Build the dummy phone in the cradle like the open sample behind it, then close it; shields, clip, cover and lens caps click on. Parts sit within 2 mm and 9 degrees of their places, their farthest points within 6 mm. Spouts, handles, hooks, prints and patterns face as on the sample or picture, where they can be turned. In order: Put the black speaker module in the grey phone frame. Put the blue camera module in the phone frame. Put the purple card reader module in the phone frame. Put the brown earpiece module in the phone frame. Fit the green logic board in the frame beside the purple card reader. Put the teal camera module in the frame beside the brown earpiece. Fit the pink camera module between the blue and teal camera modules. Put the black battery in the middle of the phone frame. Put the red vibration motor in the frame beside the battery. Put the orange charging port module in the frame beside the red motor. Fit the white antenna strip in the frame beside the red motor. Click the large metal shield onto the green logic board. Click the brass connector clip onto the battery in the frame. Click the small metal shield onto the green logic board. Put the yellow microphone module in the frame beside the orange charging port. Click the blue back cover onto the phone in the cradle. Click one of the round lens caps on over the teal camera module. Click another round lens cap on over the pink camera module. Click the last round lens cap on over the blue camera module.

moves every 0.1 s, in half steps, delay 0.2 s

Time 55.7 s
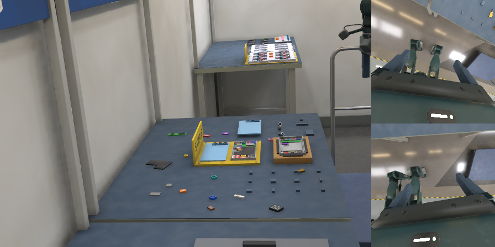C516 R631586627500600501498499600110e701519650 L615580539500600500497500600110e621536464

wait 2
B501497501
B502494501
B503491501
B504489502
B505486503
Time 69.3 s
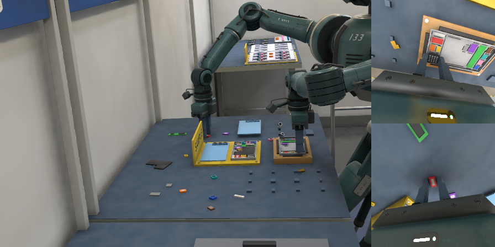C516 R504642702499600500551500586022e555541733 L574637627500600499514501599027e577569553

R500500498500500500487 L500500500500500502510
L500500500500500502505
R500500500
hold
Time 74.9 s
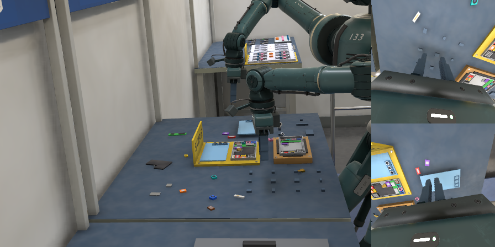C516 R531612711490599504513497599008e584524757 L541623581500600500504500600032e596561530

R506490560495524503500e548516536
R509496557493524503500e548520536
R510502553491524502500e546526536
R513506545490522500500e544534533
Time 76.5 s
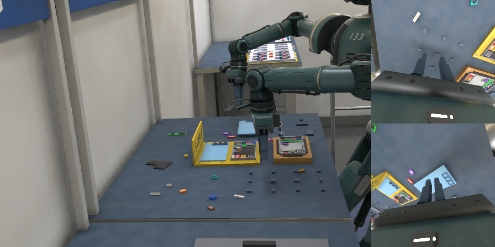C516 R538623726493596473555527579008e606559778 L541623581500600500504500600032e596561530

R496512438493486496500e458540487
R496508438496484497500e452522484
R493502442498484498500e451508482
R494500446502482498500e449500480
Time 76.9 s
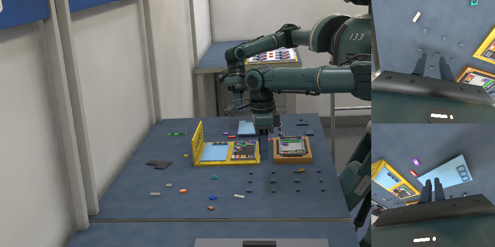C516 R537627711501594465548530583008e595570775 L541623581500600500504500600032e596561530

R496498450504482501500e451496478
R495496456506482501500e455494479
R495494462508484502500e454490475
R494492468512484502500e456482475
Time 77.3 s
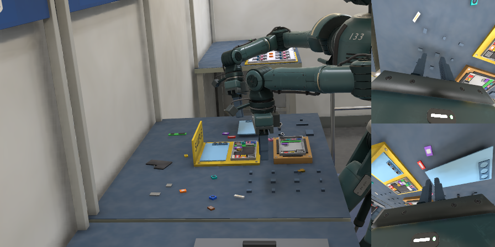C516 R536627701505594467538528588008e587570771 L541623581500600500504500600032e596561530

R493490474514486503500e460480476
R492490480513486505500e464476476
R493490486513488505500e470472478 Le500502500
R492488490513490505500e476472479
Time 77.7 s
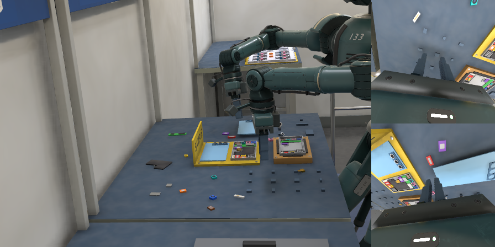C516 R534625693507597478525520595008e575566764 L541623581500600500504500600032e596561530

R493488495513490505500e479468482
R492490498513492505500e480470480
R492488500511494504500e485472483
R492490500511494504500e489476485 Le498496498
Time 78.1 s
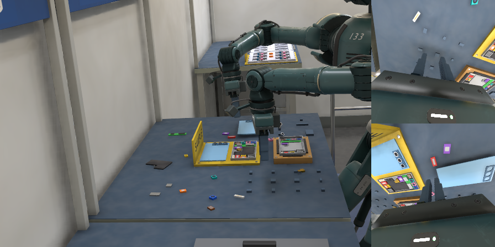C516 R532623691504599488517511598008e570559760 L541623581500600500504500600032e596562530

R491490502509496504500e490480488
R493492503507498504500e492478488
R495494503507498504500
R495494503
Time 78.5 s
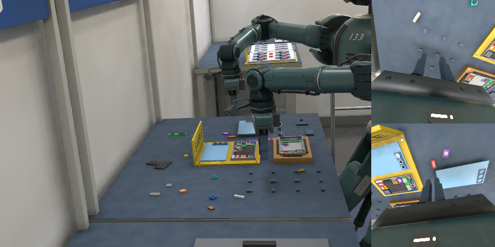C516 R531620691502600496513503599008e568554757 L541623581500600500504500600032e596561530

R497496504504498501500
hold
hold
hold
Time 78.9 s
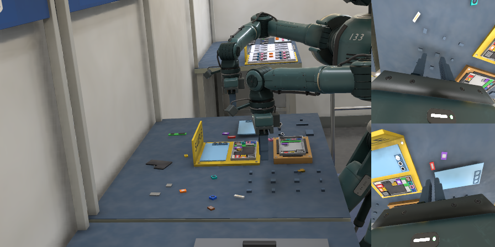C516 R530619692500600500512500599008e567553756 L541623581500600500504500600032e596561530

L481506492500484500500
L460514484500468500500
L438522475500460500500
L422528470500458500492
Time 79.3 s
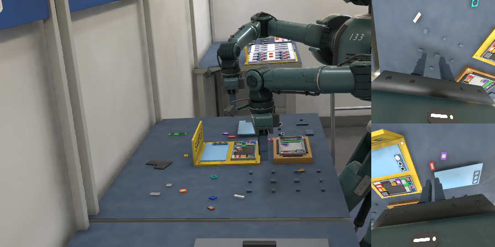C516 R530619692500600500512500599008e567553756 L540624581500600500499500600032e596562530

L417530467500456500500
L415530467500456500500
L413532466500456502500
L417534467500456502500
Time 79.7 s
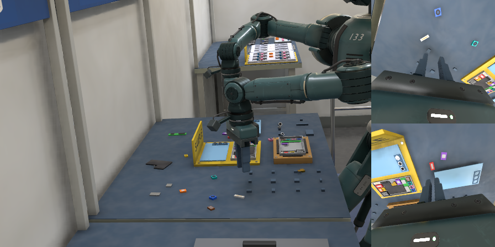C516 R530619692500600500512500599008e567553756 L525629574501600500468500595024e589565536

L434532473500460502500
L454526483500468502500
L475520491500482502500
L491514496
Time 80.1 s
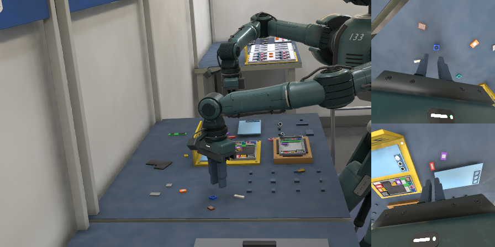C516 R530619692500600500512500599008e567553756 L507637567501600500437501578024e578571550

L498508500500498500500
hold
hold
L500500500
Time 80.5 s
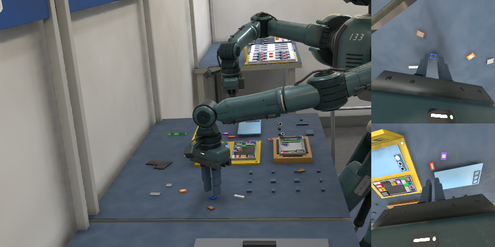C516 R530619692500600500512500599008e567553756 L505640566501600500433501574024e578572552

L500502498
L500512500
L500522500
L498520500
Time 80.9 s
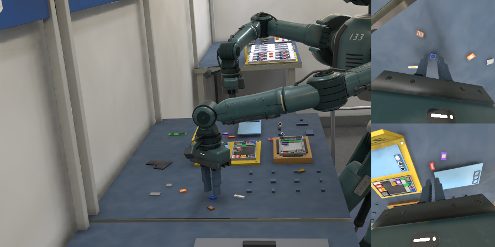C516 R530619692500600500512500599008e567553756 L505640566501600500433500574024e578572552

L498510500
hold
hold
L500500500500500500487
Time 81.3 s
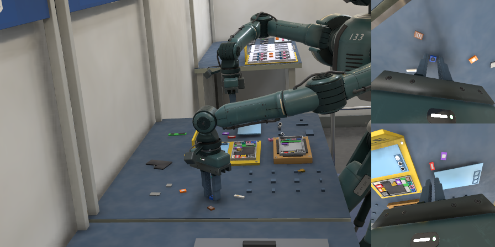C516 R530619692500600500512500599008e567553756 L505644566501600500433501574024e577574553

hold
hold
hold
hold
L502500500500500500496
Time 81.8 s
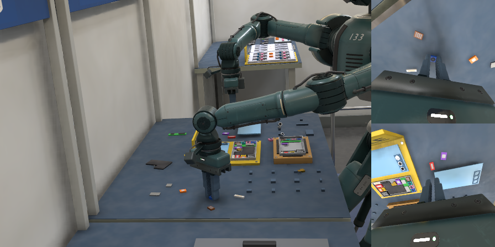C516 R530619692500600500512500599008e567553756 L505644566501600500433501574014e577574553

L502500500500500500505
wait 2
R492516511500508500518 L502486502
R485532524500516502500 L506472509500502500500
R482540531500518502500 L523466529500510500500
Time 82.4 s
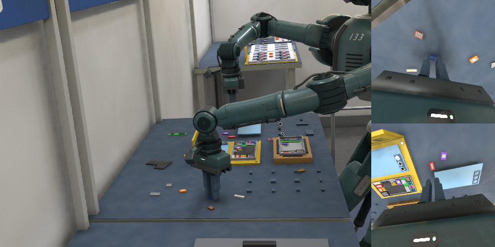C516 R530619692500600500512500599008e567553756 L505644566501600500433501574014e577574552

R482540531500518500500 L543470551500518500500
R480540531500518502500e502508502 L563480574500522500500
R482540529502518502500 L574486588500524500500
R485540525502518502500 L581490596500524498500
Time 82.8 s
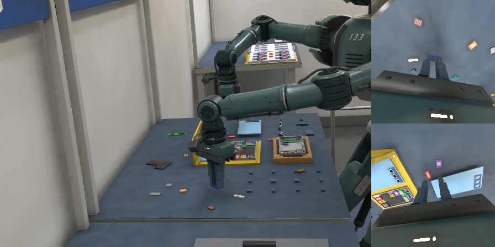C516 R526627698500600500524500597026e569557758 L510637573500600500439500579014e580570548

R487540522500516500500 L581492596500522498500
R491530515500510500500 L581492596500522498500e495484505
R497518505 L581492596500524498500e489486514
Re500498500 L581492596500524498500
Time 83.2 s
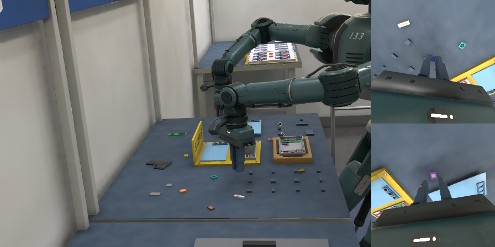C516 R522637704499600500538500593026e569560759 L528634595500600499455500589014e582566544

R500500498 L578492597500522500500
R500500498 L579492595500522500500
L579492595502524498500
L579492595502524498500
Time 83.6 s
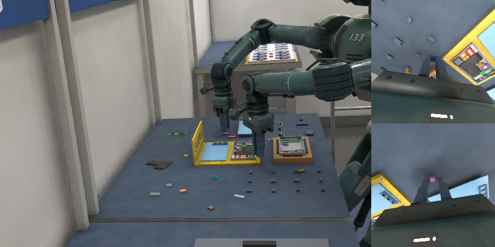C516 R522638704499600501538500592026e569560759 L546633617500600499472501596014e577565551

L579494593500522500500
L579492593500522500500
L577492593500522500500
L572498588500524500500
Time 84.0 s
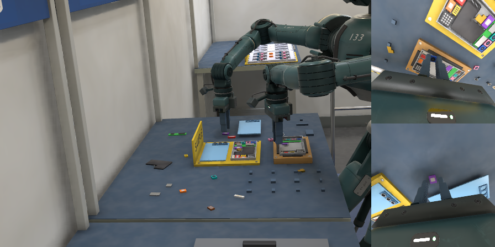C516 R522638704499600501538500592026e569560759 L563631638499600499489500599014e571565566

L562506578500524500500
L546518556500522498500
L528526534502520498500
L511522515502514500500
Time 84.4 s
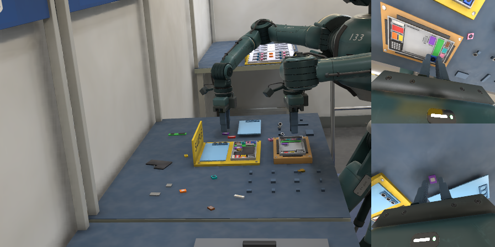C516 R522638704499600501538500592026e569560759 L578631656499600499507501600014e567566584

L504516503
L500508500
hold
hold
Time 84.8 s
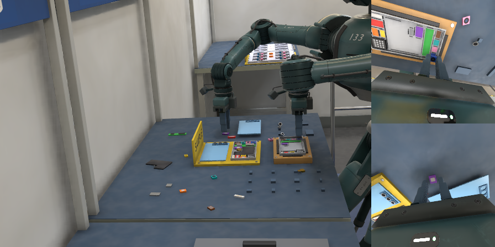C516 R522638704499600501538500592026e569560759 L581635659499600500515500599014e567568586

hold
R500512500 L498504500
R498522500 L498508500
R498520498 L500508500
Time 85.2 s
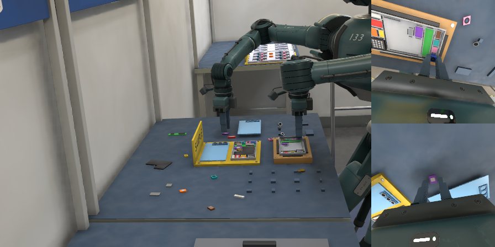C516 R522639704499600501538500592026e569560759 L580635659499600500515500599014e567568586

R500510498
hold
hold
R500500502500500502487 L500500500500500500510
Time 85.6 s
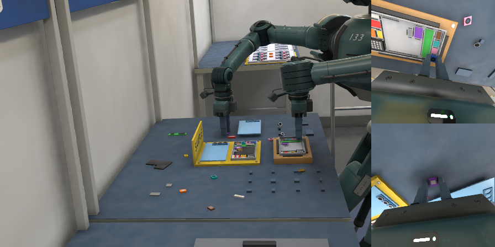C516 R522642704499600501538500592026e568561758 L580637659499600500515500599014e567569586

L500500500500500500505
R500500500
hold
hold
R500500500500500498495
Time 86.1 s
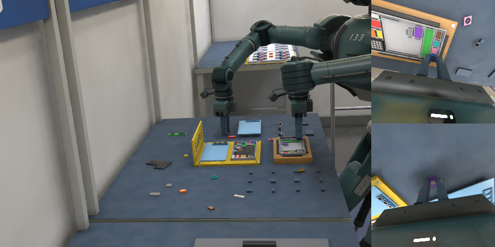C516 R522642704498600500538500592017e568561758 L580637659499600500515500599019e567569586

hold
hold
R503486496 L500490500
R506472491 L497480495500496500500
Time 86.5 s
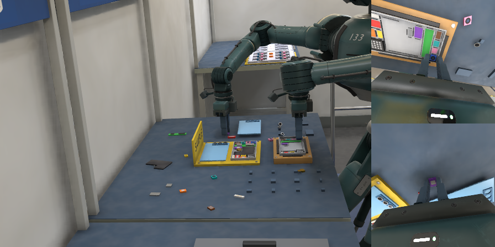C516 R522642704499600501538500592017e568561758 L580637659499600500515500599019e567569586

R516468479500498502500 L484480478500484500500
R529474465500496500500 L470486457500470500503
R535480456500494500500 L454492434500456498500
R538486453500494500500 L441498419500446498500
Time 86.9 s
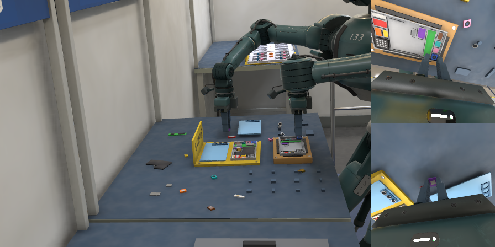C516 R524637702498600500538500593017e568560758 L579634657499600500510500600019e567567583

R538490453500494500500e484488480 L433500407500442500500
R540492455500494498500 L428500400500442500500
R540492455500494498500 L425500397500442500500
R540494453498494500500 L425500397500440500500
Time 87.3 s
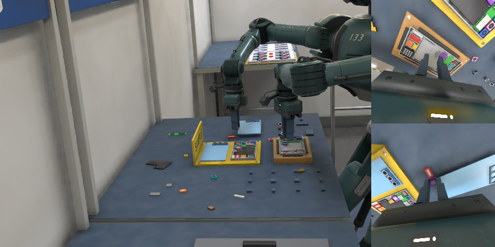C516 R533634690498600501533500594017e565557754 L565633637500600500466500594022e573566560

R538494453498494500500 L425500397498442500500
R538494454500494500500 L424502399498442500500
R538494454 L424502399500442500500
R538494454500496500500 L425502397500442500500
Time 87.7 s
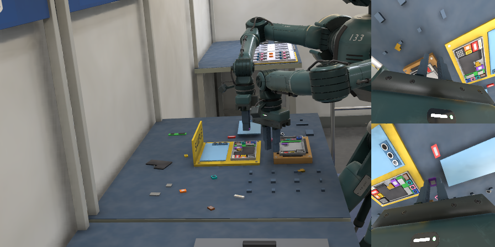C516 R541632680498600500529500596017e561556749 L548633614501600500429501570022e581566545

R540492453500494500500e475488462 L425500397498442500500e519494475
R540492455500494498500e475488460 L425500397498442500500
R538494454498494498500e478492459 L423502397500442502500
R538496454498494500500 L425504397500442502500
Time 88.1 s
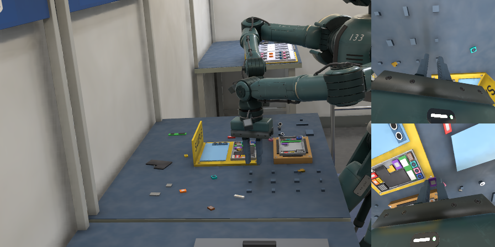C516 R550631670497600501525500597017e555554741 L532633591501600500405501532022e586566540

R538494453500494500500 L425502397498442500500
R538494454500494500500 L424502399498444500500
R538500454500494500500 L429508406498444502500
R537504456500494500500 L439514418498444502500
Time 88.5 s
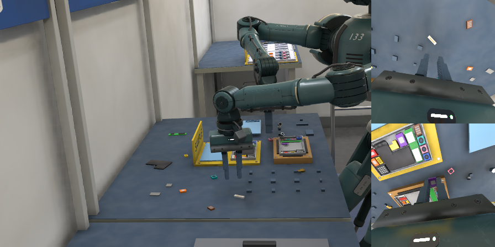C516 R557630661498600500521500598017e551554733 L518634571502600500400502493022e585567540

R532514464500494500500 L454522442500452502500
R522524472500494500500 L472530468500466502500
R511522484 L486526489498482500500
R503516496 L496518499
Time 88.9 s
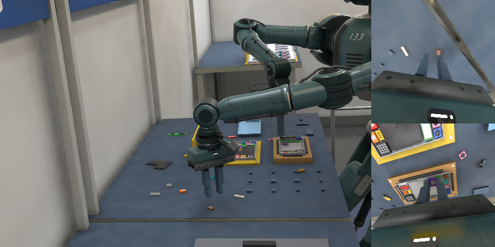C516 R565632651497600500516500599017e547556719 L505637552501600500413501451022e578572551

hold
R500502500
hold
hold
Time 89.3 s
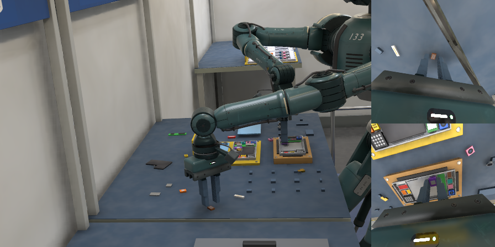C516 R566635650497600500515500599017e546557718 L504641551502600500415501447022e577573553

hold
R500506500e500500498 L500512500
R500514500e499500496 L500522500
R500510500 L500520500
R500504500 L500510500500500502500
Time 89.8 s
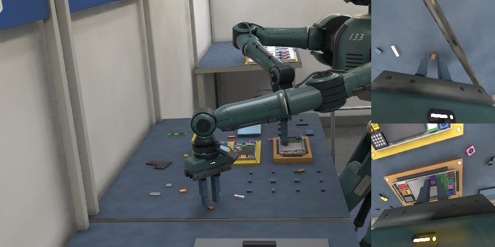C516 R566635649497600500515500599017e546557718 L504641551502600500415501447022e577574553

L500506500
hold
hold
R500500500500500500510 L500498500500500500487
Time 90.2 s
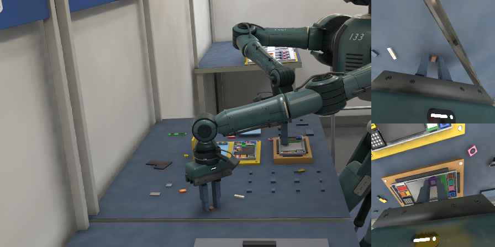C516 R566637649497600500515500599017e546557717 L504644551501600499415500447022e577575553

R500500500500500500505
hold
hold
hold
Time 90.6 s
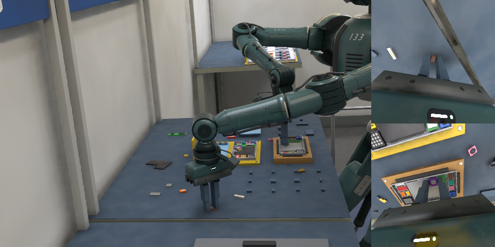C516 R566637649497600500515500599022e546557717 L504644551501600499415500447011e577575553

L500500500500500500497
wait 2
R500490500 L502486502
R498478502 L506472511500502500500
R484472511 L520468533500516500500
R464472526500500500507 L535472558500532500500
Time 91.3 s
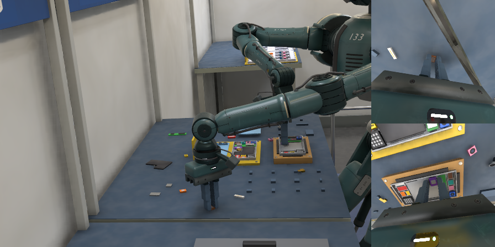C516 R566636649497600500515500599022e546557717 L504643551501600499415501447011e577574552

R440480543498498500500 L547478581500544500500
R421492558 L556486595502554498500
R412502564 L562490600502558498500
R407506565 L561494602500560498500
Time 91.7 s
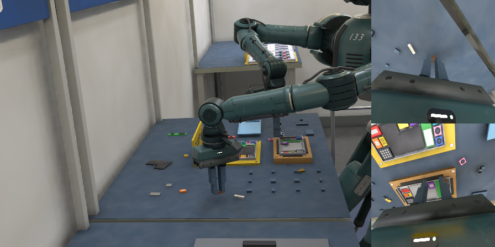C516 R557630657498600499514501599029e551554731 L512637566500600499404500471011e583569543

R407506567e525502550 L561494602500560500500e496488501
R407506569e523502539 L561492604500558500500e494490511
R407506567500498500500e518506530 L561492602500558498500e488492520
R407508567e514510523 L559494602500560498500e483494525
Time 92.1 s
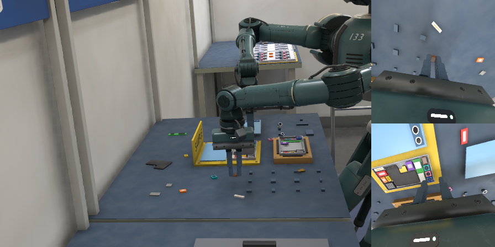C516 R536631671498600500515501599029e556555743 L525635588500600499401500516011e583567543

R407508567e507510514 L560494600502558498500
R407506567e503510507 L560492600500558498500
R407506567e496512497 L560494600500558500500
R407508569502498502500e494508491 L558494599500558500500
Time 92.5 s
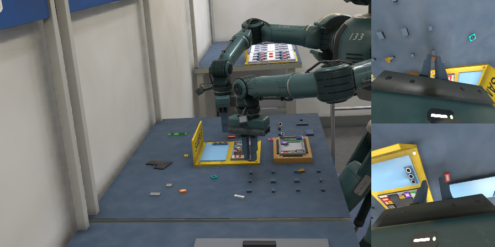C516 R516632686500600499514501599029e558558746 L538633610500600500418500557011e578565550

R405506567 L558494599500558500500
R405506567 L560492600500558498500
R411508566 L558492599502558498500
R419510559 L558494599502558500500
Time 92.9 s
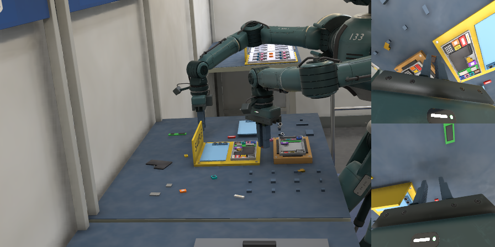C516 R498633699499600500513500599029e556560744 L549632630500600499446501584011e573565559

R436512544502498502500 L557500593500558500500
R455516530 L551506584500556500500
R475516515 L536518562500546500500
R491514504 L521526539500534500500
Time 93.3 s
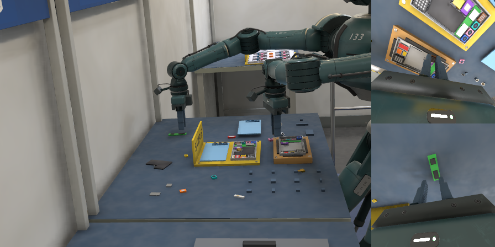C516 R480636713500600499513501599029e551566733 L563631654500600499493501600011e567566581

L509522516502518500500
L503516505
L500508500500500500500
hold
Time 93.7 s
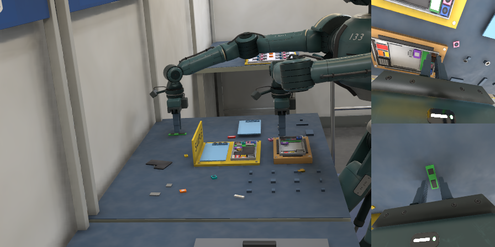C516 R478639714499600500512501599029e550568732 L567635661500600499514501599011e567568586

hold
R500514500 L498502500
R498524498 L498506500
R498520498500500498500
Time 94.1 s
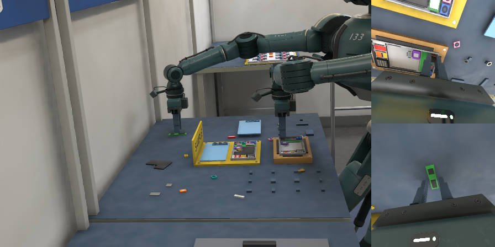C516 R478638714499600500512500599029e550568732 L567636661500600499515501599011e567569587

R500508500 L500502500
hold
R500502500
hold
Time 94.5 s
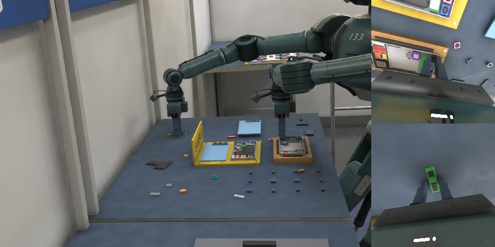C516 R478642714500600500512500599029e550570730 L567637661499600499515501599011e567569587

R500500498500500500486 L500500500500500498505
hold
L500500500500500500500
hold
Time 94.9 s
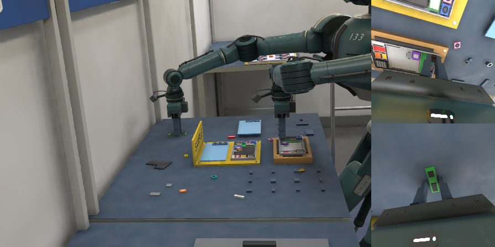C516 R478642714500600500512500599025e550570730 L567637661500600500515500599015e567569587

hold
R500500500500500500494
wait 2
R502486498 L500490500
R509472494 L496480497500498500500
R531466480e515464538 L482482480500484500500
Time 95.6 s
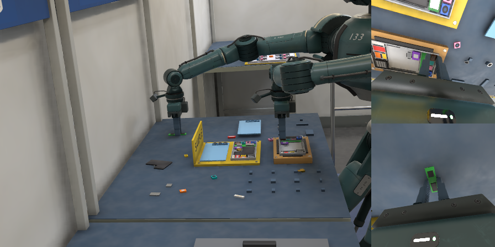C516 R478642714500600500512500599019e550569731 L567637661500600500515500599016e567569587

R556470464e526458552 L463488462500468500508
R579478451e531466557 L445494446500452500500
R593486441498502500500e529476551 L437500438500442500500
R598492436e527478540 L433504436500436500500
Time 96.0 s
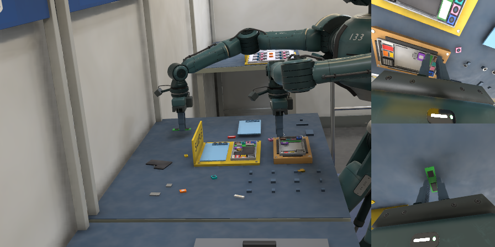C516 R487635708499600500512500599019e554562741 L561633655500600500498500600021e568567579

R600492436 L433504436500434500500
R600492438498500498500 L434504434500436500500
R598490438 L434504434500436500500
R598492436 L433504436500436500500
